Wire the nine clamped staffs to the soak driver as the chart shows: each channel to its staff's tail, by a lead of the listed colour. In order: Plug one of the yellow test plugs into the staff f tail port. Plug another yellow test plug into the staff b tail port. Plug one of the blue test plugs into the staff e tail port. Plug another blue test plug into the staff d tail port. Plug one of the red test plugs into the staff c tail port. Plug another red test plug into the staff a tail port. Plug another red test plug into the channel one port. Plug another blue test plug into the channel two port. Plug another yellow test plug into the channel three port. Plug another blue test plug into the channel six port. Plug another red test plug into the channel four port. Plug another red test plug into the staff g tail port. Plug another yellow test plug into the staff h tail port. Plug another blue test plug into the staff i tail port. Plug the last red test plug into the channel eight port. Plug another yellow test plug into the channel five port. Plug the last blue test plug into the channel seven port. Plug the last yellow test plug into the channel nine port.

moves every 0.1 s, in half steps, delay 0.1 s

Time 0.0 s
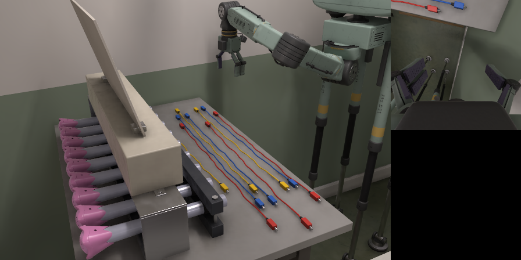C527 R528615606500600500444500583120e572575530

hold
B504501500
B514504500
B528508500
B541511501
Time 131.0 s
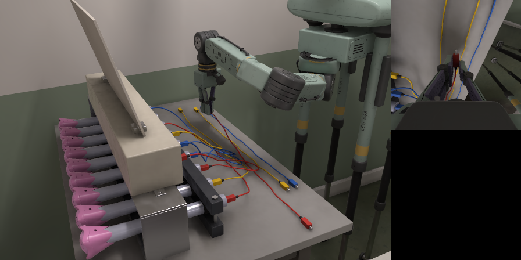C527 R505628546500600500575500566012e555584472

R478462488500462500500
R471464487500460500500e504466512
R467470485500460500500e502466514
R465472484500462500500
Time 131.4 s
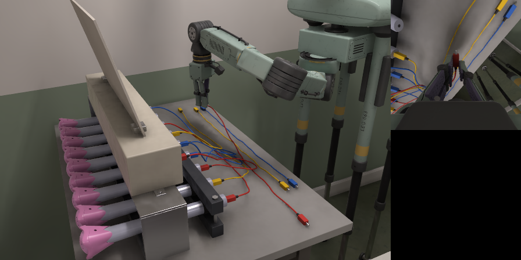C527 R499620543500600500553500585012e556577475

R463476486500464500500
R461480484500462500500
R459484483498460500500
R459490483498460502500
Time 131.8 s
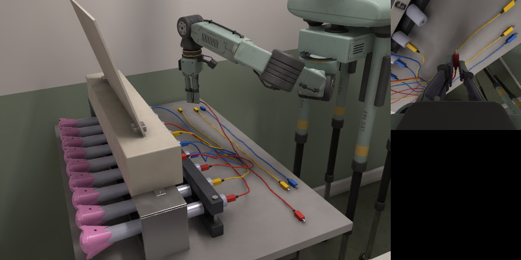C527 R491616539501600500528500596012e554574478

R459504483500462502500e494488511
R463516484500462502500e493492509
R469528487500462500500e493500505
R474536488500462500500e490510502
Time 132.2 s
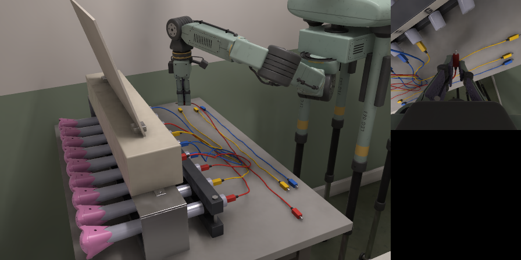C527 R483618536500600500499500600012e552572480

R476540490500462502500e485532494
R480542489500462502500e483538493
R482544491500462500500
R483542493500464500500
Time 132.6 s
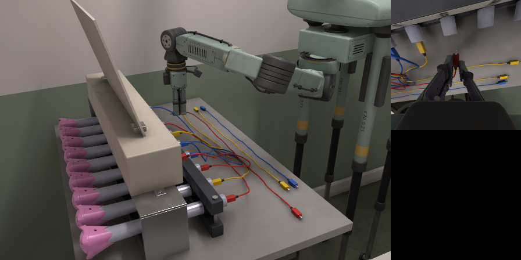C527 R479627534500600500472500596012e550578479

R483538493500476500500
R487534492500486500500
R491520495
R498508498
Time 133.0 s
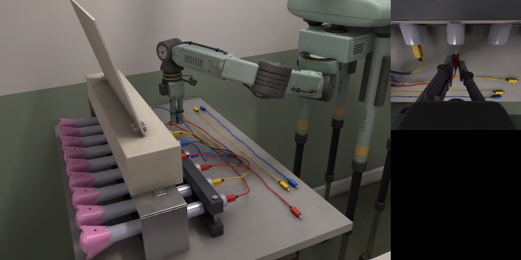C527 R476634533500600500460500592012e548581479

hold
hold
hold
R498498498500498500500
R493498497498494500500
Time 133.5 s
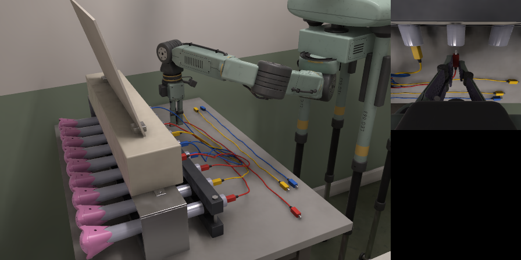C527 R476634532500600500460500591012e548581479

R489500498
R489500498
R489500496
R489500496
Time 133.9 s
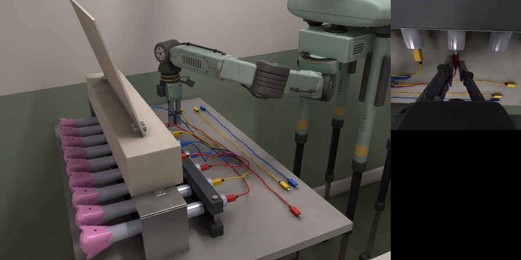C527 R474634532500600500458500591012e547581480

R487500494
R487500494500498502500
R485500492
R483500493
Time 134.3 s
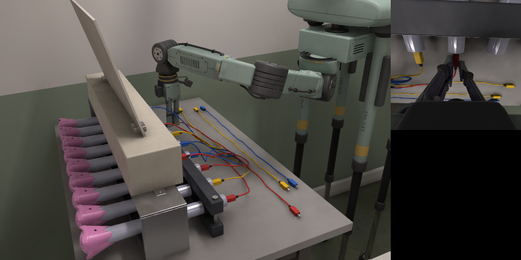C527 R473634531501600500457500590012e546582480

R480500491
R482500491e497494505
R478500489
R498502500500500500500
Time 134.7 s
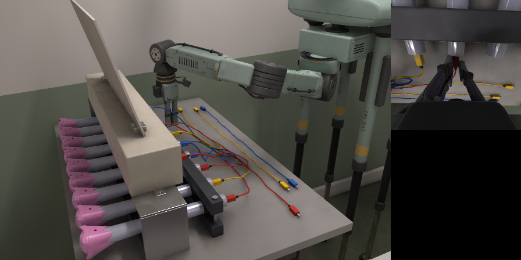C527 R471634531503600501457501590012e545582481

R500502500499500504500
R500500500
hold
hold
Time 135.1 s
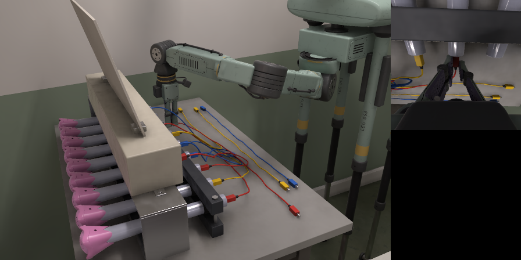C527 R471634531501600500457500590012e545582481

hold
R500498500499500504500
R502498502
R502498502
hold
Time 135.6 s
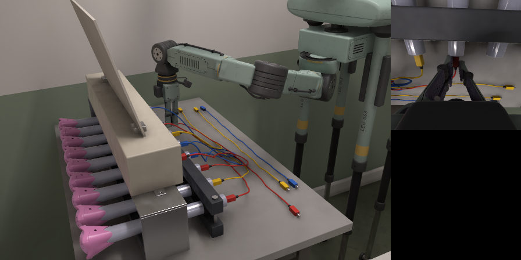C527 R472634531499600500457500590012e546581480

hold
R502498502500500498511
hold
R502500500500500500500
hold
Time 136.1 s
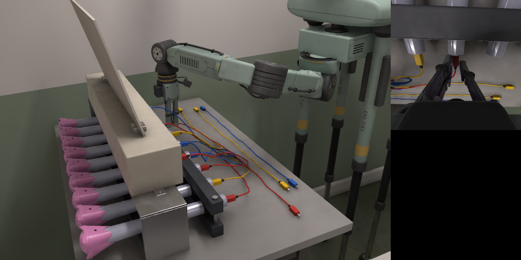C527 R472634531500600499457501590023e546581480

R502488500500500500497
R505464503
R509442505500506500500
R511432506500520500500
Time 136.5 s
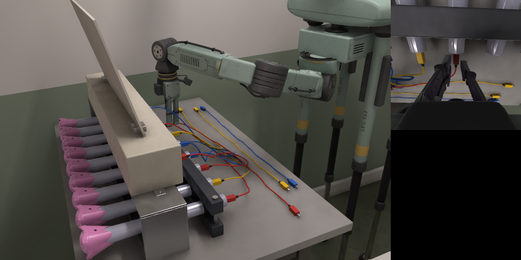C527 R473629531500600499458500591020e547579481

R511430506500530500500
R511432506502536500500e502474512
R514436514500538500500
R516444524500538500500
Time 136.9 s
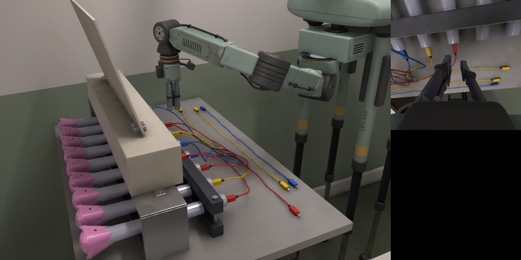C527 R475615533500600500479500598020e548574483

R519462539500538498500
R521488551500536498500
R522508559500536500500
R522520559500536500500e484508511
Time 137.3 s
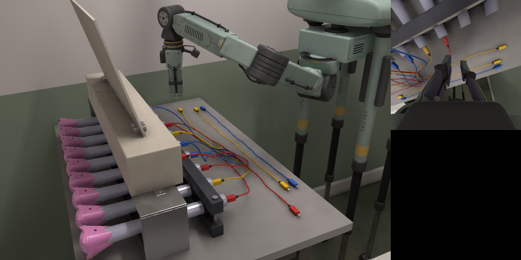C527 R479609541500600500506500600020e545574485

R520524561500538500500e480508513
R520526559500536498500e478512514
R520528561502538498500e474516516
R520528558502538500500
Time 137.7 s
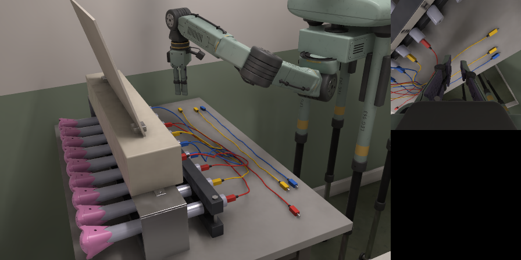C527 R484614554500600499533500595020e540576489

R520526559500538500500
R520526559500536500500
R520528559500536500500
R520528558502538500500
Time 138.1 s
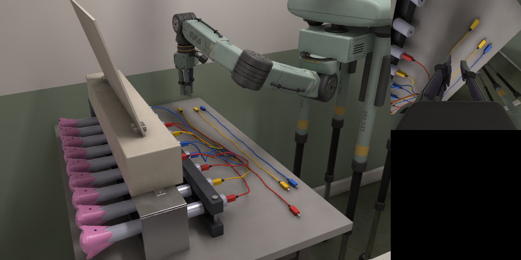C527 R488619567500600500557500582020e534580493

R520528558502538500500e474514527
R520528558500538500500e473514531
R519534554500536500500e474516529
R515542544500536500500e477524522
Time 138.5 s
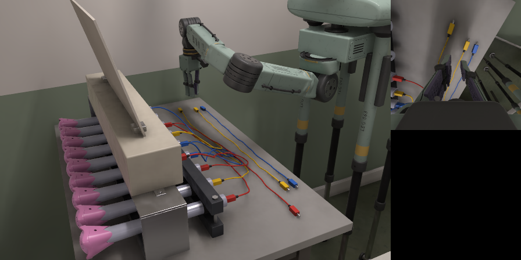C527 R492625579500600499578500563020e528583499

R511544529500532500500e482528513
R504536513500524500500e490522504
R501526504502516500500
R500512498
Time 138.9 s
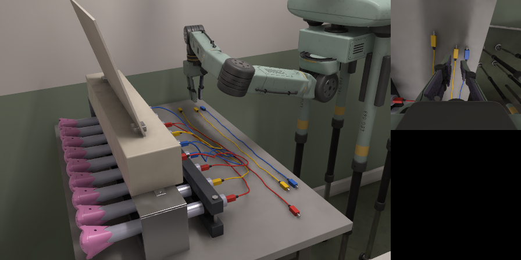C527 R494634584500600499589500546020e526588501

hold
R500500500
hold
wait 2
R500512498498502500500
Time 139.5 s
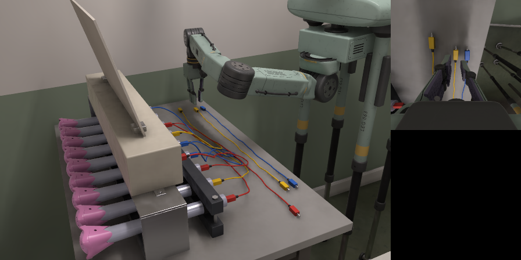C527 R494635584500600500590500544020e526588501

R500526498498504500500
R498536498500504500500
R498540498
R500534498500502500500
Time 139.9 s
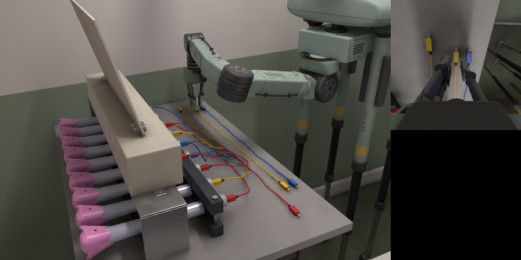C527 R494641584500600500591500542020e525592500

R502526500
R500512500
R500504500
hold
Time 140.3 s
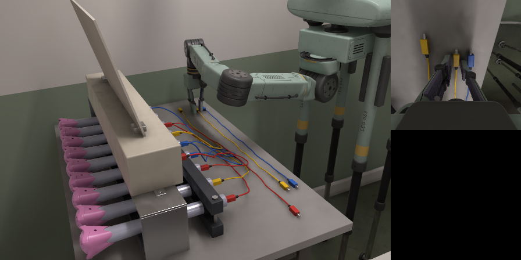C527 R494645584500600499591500542020e525594500

R500500500500500500480
hold
hold
hold
hold
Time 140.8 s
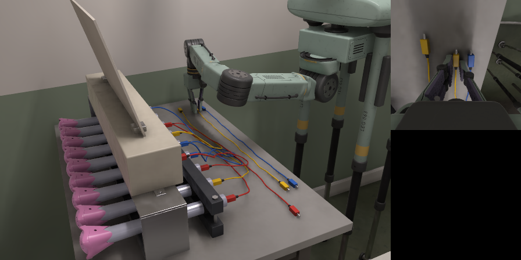C527 R494645584500600499591500542013e525594500

hold
hold
hold
R502478498500498500500e506482497
